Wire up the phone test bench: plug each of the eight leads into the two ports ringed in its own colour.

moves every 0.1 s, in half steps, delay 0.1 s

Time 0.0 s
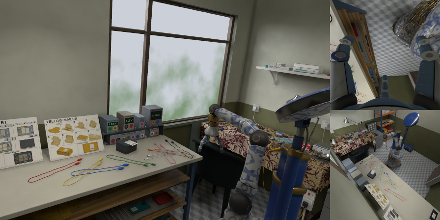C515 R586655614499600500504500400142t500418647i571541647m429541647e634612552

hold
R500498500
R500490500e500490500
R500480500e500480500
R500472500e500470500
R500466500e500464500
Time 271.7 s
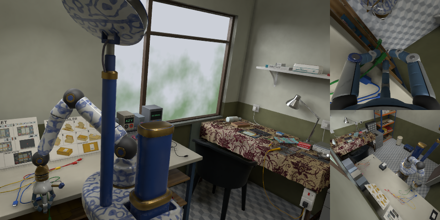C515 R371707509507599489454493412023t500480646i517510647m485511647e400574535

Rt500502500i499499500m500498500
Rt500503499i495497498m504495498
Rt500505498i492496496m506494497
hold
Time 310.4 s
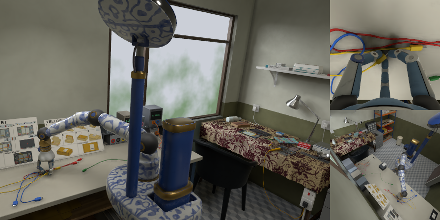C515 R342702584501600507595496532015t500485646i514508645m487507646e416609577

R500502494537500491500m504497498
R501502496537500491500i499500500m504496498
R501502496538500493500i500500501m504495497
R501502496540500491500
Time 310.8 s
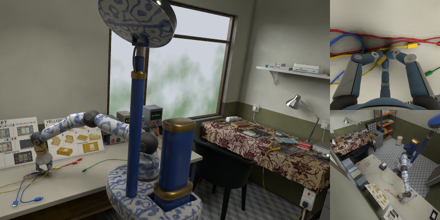C515 R342701584506595530594484530010t500486645i510506644m489508645e412608566

R500502494538500490500
R500504494537500491500
R500504494538500493500m503494497
R500504497540500491500
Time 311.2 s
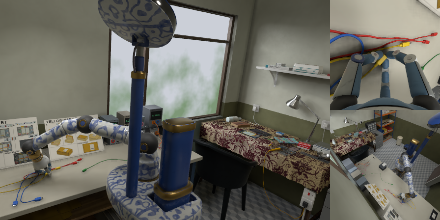C515 R342701583511583555593472523010t500486645i511506645m489508645e407613554

R500504497540500491500
R499504496537498491500i498499499
R500504494538498493500
R500504494537500494500
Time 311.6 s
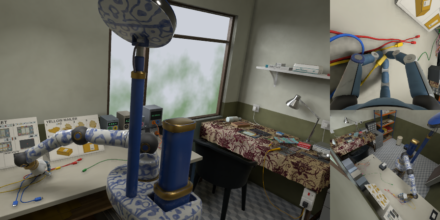C515 R342701583515564575591462514010t500486645i510506645m489507645e405625542

R500502497524500496500
R501500499t500504499m504497498
hold
hold
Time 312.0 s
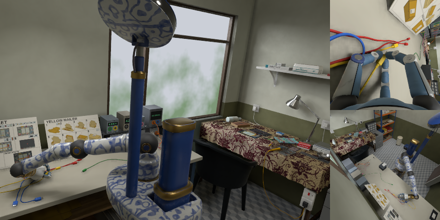C515 R342701582517550585590457507009t500486646i509505644m489507645e406639535

Rt500505498i497498498m506495497
Rt500510495i492495495m511491493
Rt500512494i489494493m514489491
Rt500512494m514489491
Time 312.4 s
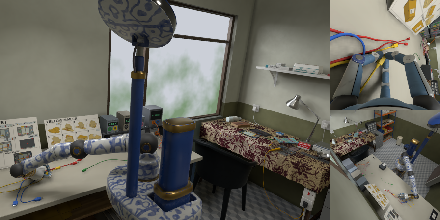C515 R342701582517550585590457507008t500486646i508504643m490508645e406639535

hold
R500498500t500512494
R500494500
R500488500
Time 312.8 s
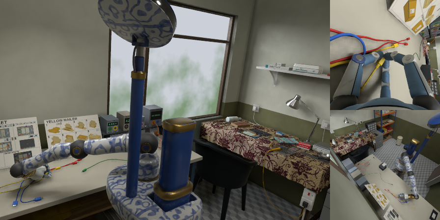C515 R342701582517550585590457507005t500487645i506503642m491508645e406639535

R501482501
R501480501
R500476500
R501478499
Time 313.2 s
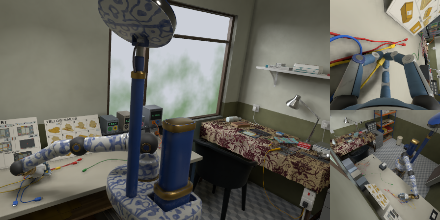C515 R342698582517550585590457507005t500487645i506503642m491508645e405634536

R500480500
R500486500
hold
hold
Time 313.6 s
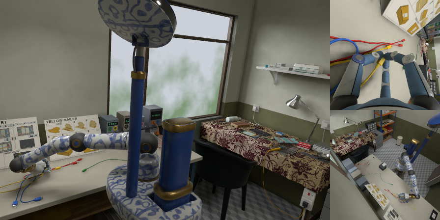C515 R342693582517550585590457507005t500487645i506503642m491508645e405629536

hold
R513494507500498500500
R530488516500494500500
R551478528497488500500e509378525
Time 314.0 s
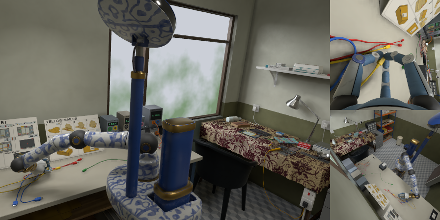C515 R343693583516550585590457508005t500487645i506503642m491508645e405626537

R567470535497486500500e523366531
R581464541496484499500e533370532
R585464542494484500500
R588464545494484500500
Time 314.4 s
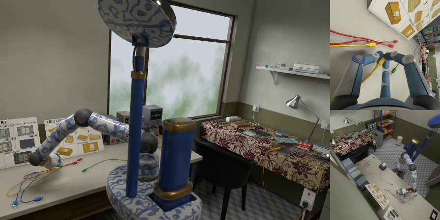C515 R355687590506551586588457519005t500487645i506503642m491508645e409599543

R589464544496482499500
R588464545496482499500
R588464545496482499500
R586464547497484497500
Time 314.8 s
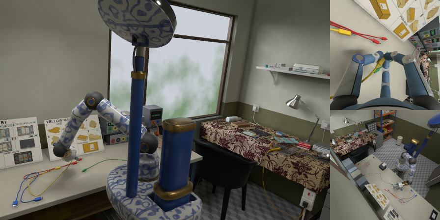C515 R376679601492554584584459534005t500487645i506503642m491508645e420578549

R584466547497484497500
R581470552496486499500
R581472558496488499500
R578474561497490497500
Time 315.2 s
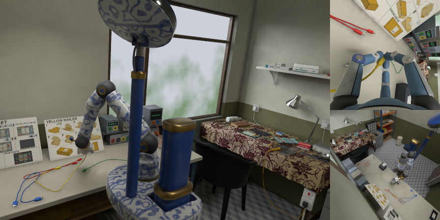C515 R393672611483556581579459545005t500487645i506503642m491508645e433564553

R575476564499490499500
R572478566499490499500
R572478566499490499500
R574478568497490500500
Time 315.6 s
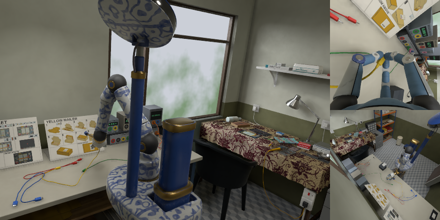C515 R409667625477557579575458552005t500487645i506503642m491508645e445556560

R572478566497490500500
R572478566499490499500
R569478566499490499500
R571478568499490501500
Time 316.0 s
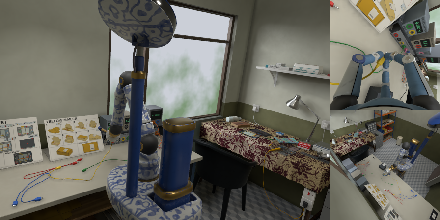C515 R423663638472558577571459557005t500487645i506503642m491508645e458551566

R571478568499490501500
R569478566497490500500
R569476566499490499500
R569478566499488499500
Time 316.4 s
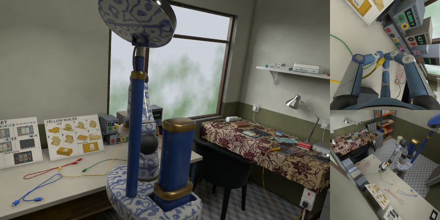C515 R440658654466559573566460563005t500487645i506503642m491508645e471549572

R571478568500488500500
R574478568500490500500
R572478566499490499500
R571476568499490499500e551512525
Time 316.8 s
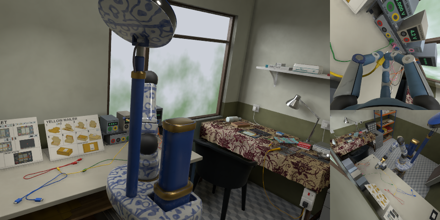C515 R456653669461560570561459568005t500487645i506503642m491508645e484550577

R571478568500490500500e545518528
R559486562500490500500e538522532
R547496558499490499500e528526537
R520514548
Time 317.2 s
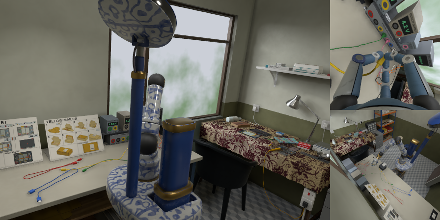C515 R470649683457561567555460573005t500487645i506503642m491508645e494553583

R493530538
R476536530
R473538524
R470540521500500500500
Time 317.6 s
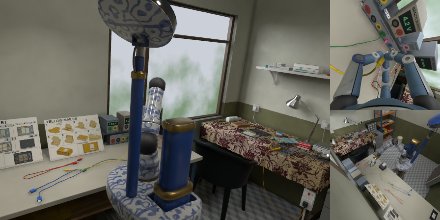C515 R468656691456561565554460574005t500487645i506503642m491508645e495560591

R470538521
R469540523
R472538523
R472538523
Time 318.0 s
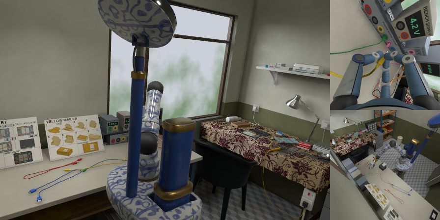C515 R462664696456561565554460574005t500487645i506503642m491508645e493566599

R472540523
R472540523
R472538523
R472538523
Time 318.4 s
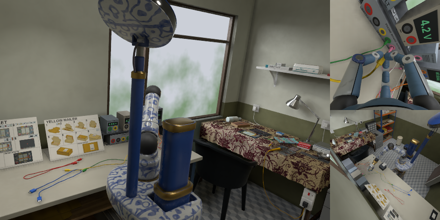C515 R455673701456561565554460574005t500487645i506503642m491508645e490574605

R472538523
R472540523
R472540523
R472538523
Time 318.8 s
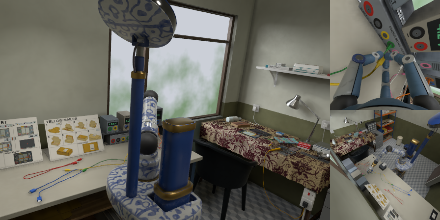C515 R450680706456561565554460574005t500487645i506503642m491508645e486582611

R472538523
R470540524
R472538523
R477532520
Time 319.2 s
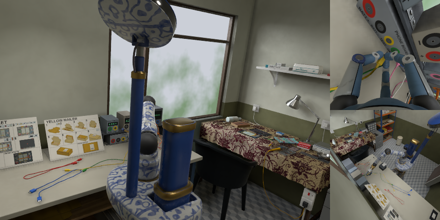C515 R444689711456561565554460574005t500487645i506503642m491508645e482592615

R483524514
R490514507
hold
hold
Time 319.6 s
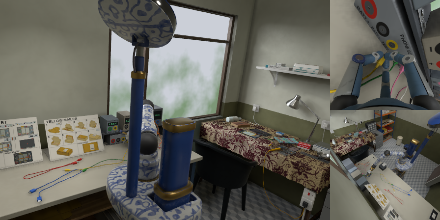C515 R440695714456561566554460574005t500487645i506503642m491508645e480599618

R500498500
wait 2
R493498507499498499500
R487496513497498497500
R486496514496500496500e500508503
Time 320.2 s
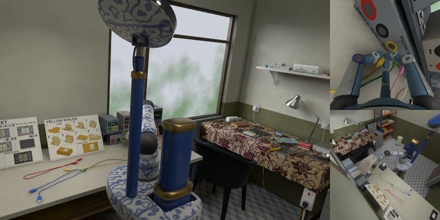C515 R439694715456562565553460575005t500487645i506503642m491508645e481599618

R487494513
R493496507499502499500
hold
hold
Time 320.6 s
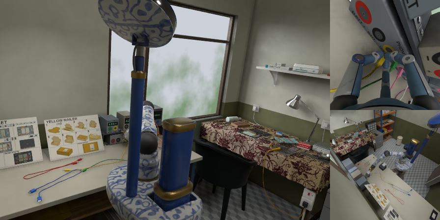C515 R437694717457564564553461575005t500487645i506503642m491508645e481601618

hold
R499500504501498501500
R496498507
R494498508501500501500
R494500508
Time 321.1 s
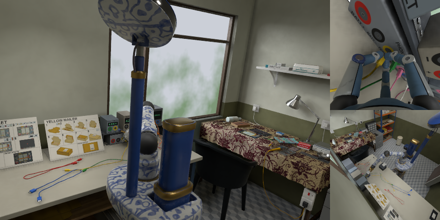C515 R436694718456563564553460575005t500487645i506503642m491508645e481601619

R494500508
R494498508
R493498507
R494500506
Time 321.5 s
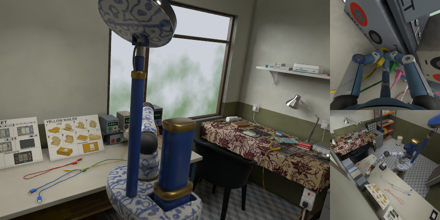C515 R435694720457563564553460575005t500487645i505503642m491508645e481603619

R494500506
R494500506
Ri494497496
hold
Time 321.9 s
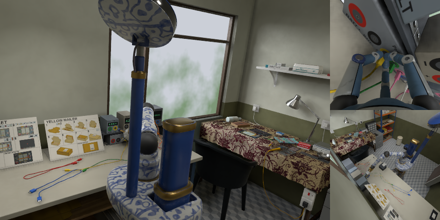C515 R435693720456563564553460575004t500487646i504502642m491507645e481604619

hold
R499502501
hold
hold
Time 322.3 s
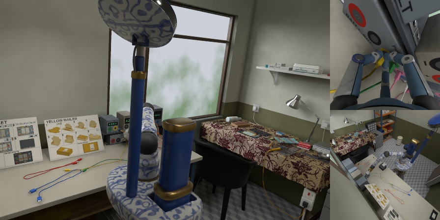C515 R435693720456563565553460575004t500487646i504502642m491507645e481604619

hold
Rt500508496i496498497m509494495
Rt500501499i500500499m502499499
Rt500499500i501501500m499500500
R496500504t500499500i502501500m499501500
R501502493500498500500t500499500i503502501m498501500
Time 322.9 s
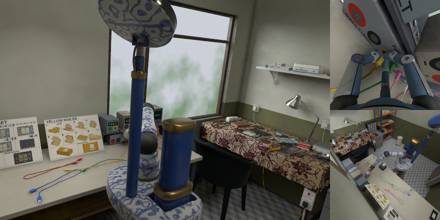C515 R435693720456562565553460575006t500484646i504501641m490507645e481604619

R521504467503496503500
R540504449507496504500i508506505m499499501
R530502465511496508500t500503499i503502503m501498500
R507504493513494510500t500506497i497499499m505495497
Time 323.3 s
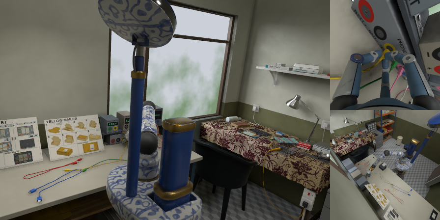C515 R439694715454560566553459575011t500483646i508504643m488508645e483599618

R499506504510494510500t500507497i494496497m507495496
R501504501508494508500t500502502i499500502m501499502
Rt500495502m496502503
Rt500501500i498499500m502499500
